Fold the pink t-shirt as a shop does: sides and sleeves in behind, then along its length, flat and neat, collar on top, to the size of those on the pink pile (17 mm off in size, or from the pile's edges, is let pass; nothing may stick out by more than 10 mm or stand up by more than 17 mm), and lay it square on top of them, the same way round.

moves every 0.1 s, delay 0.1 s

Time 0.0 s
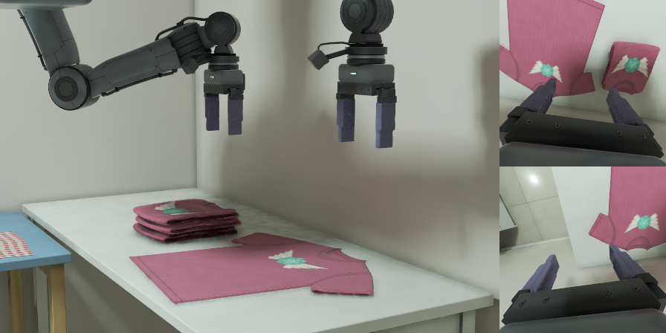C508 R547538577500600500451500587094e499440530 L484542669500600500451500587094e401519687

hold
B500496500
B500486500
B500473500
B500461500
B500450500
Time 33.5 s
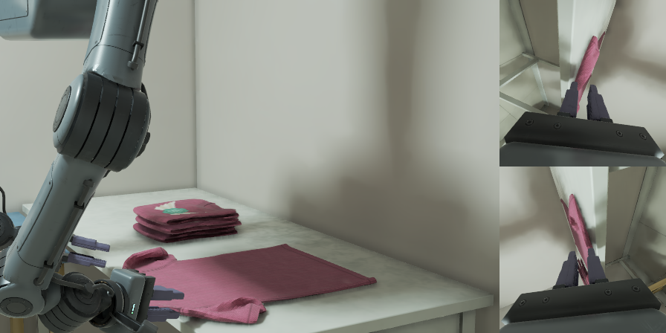C508 R468599553560526576476596486021e456519474 L427599627596526511525404513021e339505608

R492491491e491489489 L489491499
R496495495e495493494 L494495499
R499498499 L498498500
hold
hold
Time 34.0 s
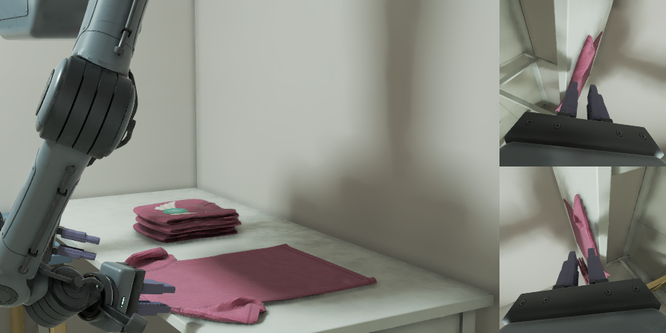C508 R465596550560526576476596487021e452514470 L423596626596526511524404513021e336501607

hold
Le495499509
Le490498520
Le490498524
L500500500e491499525
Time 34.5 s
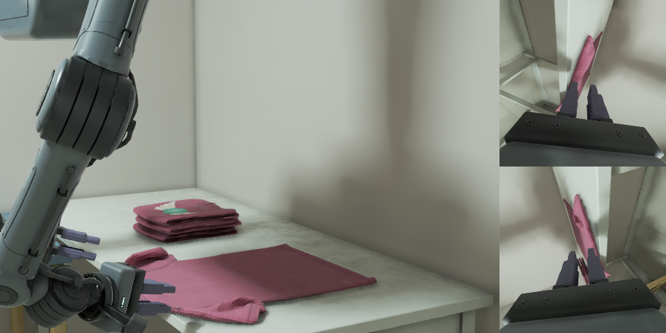C508 R465596550560526576476596487021e452515470 L422596626596526511524404513021e334500611

Le493500525
Le495501525
Le496502525
Le498504525
Le500505525
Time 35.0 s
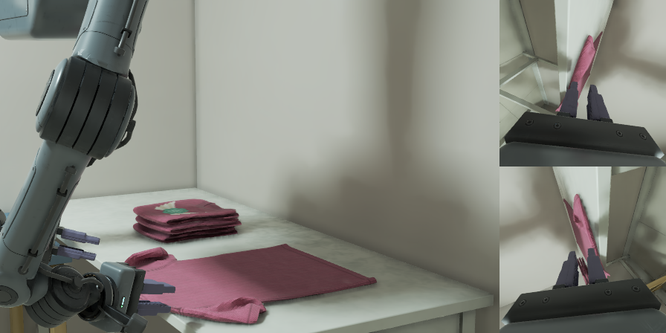C508 R465596550560526576476596487021e452515470 L422596626596526511525404513021e330500625

Le502506525
Le504507524
Le505508523
Le507509523
Le509510522
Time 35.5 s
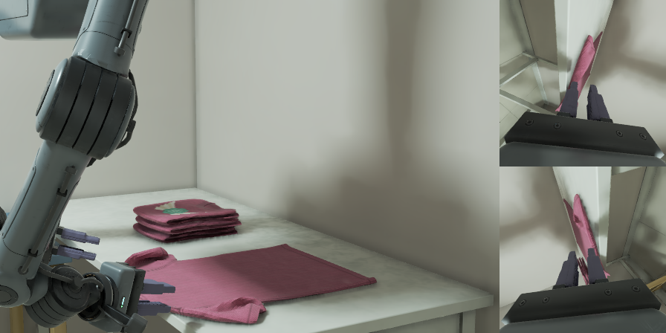C508 R465596550560526576476596487021e452515470 L423596626596526511524404513021e331504639

Le510510521
Le511511520
Le513511520
Le514512519
Le515512517
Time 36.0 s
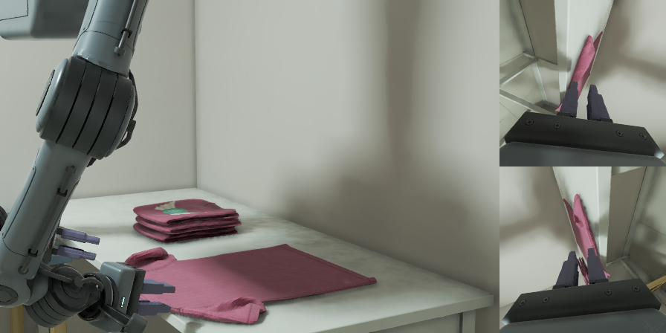C508 R465596550560526576476596487021e452515470 L422596626596526511525404513021e337509651

Le517512516
R500498500500500501513 L501498500499500501529e514508515
R501495501499500503500 L502495501498499502500e506501514
R502492501497501504500 L503493502498499504500e499495513
R502491500496501504500 L504491502498499505500
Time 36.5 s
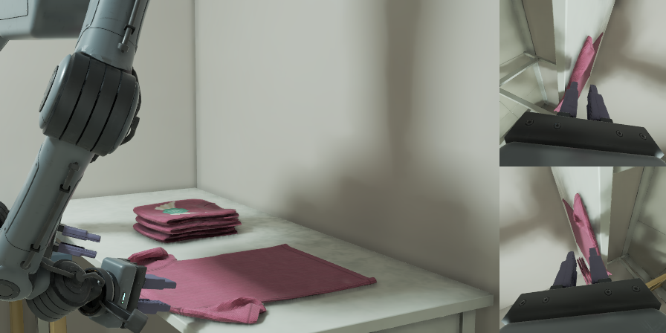C508 R465595550560527576474596486027e453513469 L423595627595528511526405514021e344514660

R502490501496501505500 L505489502498498506500
R503489502496502506500 L505489502497498507500
R505488502496502506500 L506489502497499507500
R505488503495502507500 L506488504497499507500
R507488504495502507500 L507488504497498508500
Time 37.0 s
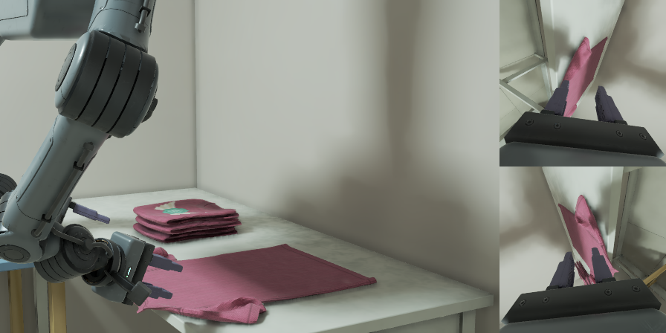C508 R467589551559539571464591480034e460508463 L426589628591539512537409520050e342509667

R508488505495502507500 L508488504497497508500
R510489505495502507500 L508489504497498508500
R511489505495502508500 L508490505496498509500
R511491506494502508500 L509491506496498509500
R512494507494502508500 L510493505496497509500
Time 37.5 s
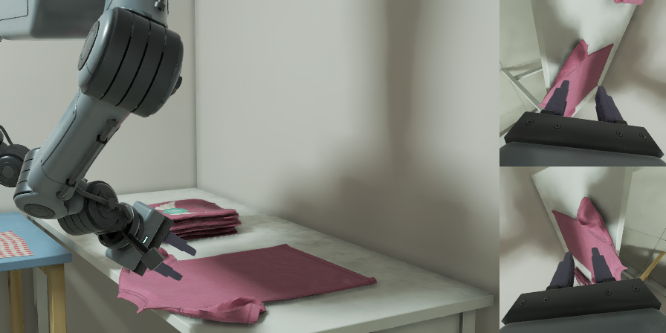C508 R472582553554556563449581472034e467502459 L430583631582556512551419528050e342504674

R513497508494501508500 L511495505496496509500
R514498508492498506500 L511497506495494509500
R515499510491494505500 L512499507494492509500
R515500512491492504500 L512500508494490509500
R517500515490492504500 L512500508494489508500
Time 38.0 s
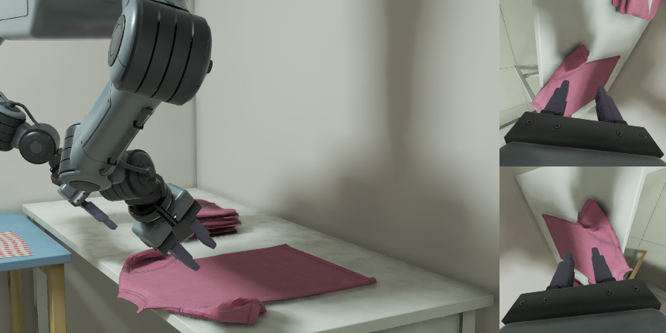C508 R479581558545569556442571460034e475499459 L435581634571569514560430540050e343504677

R518500518490491504500 L512499509494488508500
R518500521490491504500 L513499511493488509500
R520500524490491504500 L513499511493489509500
R520501527490492504500 L512500511494489509500
R520501528491492504500 L512500512494489508500
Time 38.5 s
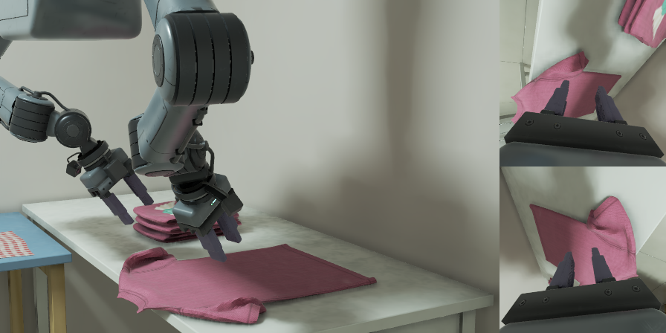C508 R490581570530583547446556436034e485501463 L443581639553583519559448562050e346510673

R520501526491492503500e530510522 L511499511494490507500
R519500524492493503500 L510499510495492507500
R516501522493494503500 L509500509496493506500
R514502521494494503500e518520532 L508500509496493505500
R515502523493494503500e525521543 L508500509496493506500
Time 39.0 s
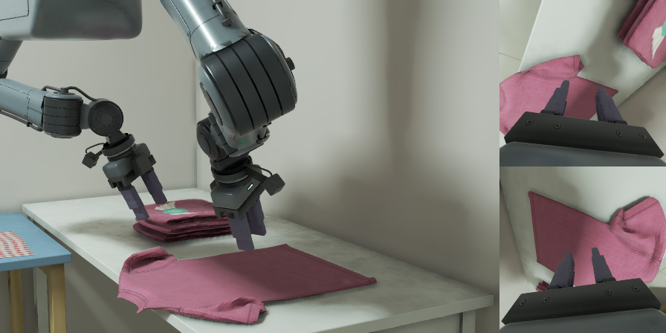C508 R500581584521590537453543423034e498509475 L448580645539590518552462576050e352516671

R518502525493494503500e528519551 L510500510495493506500
R520503528492494504500e528516558 L512500511495492506500
R521504532491493504500e527513565 L511500512495491507500e498513465
R523502536490492504500e532502568 L512499513495491507500
R523502536490492504500e537487566 L511500515495490508500
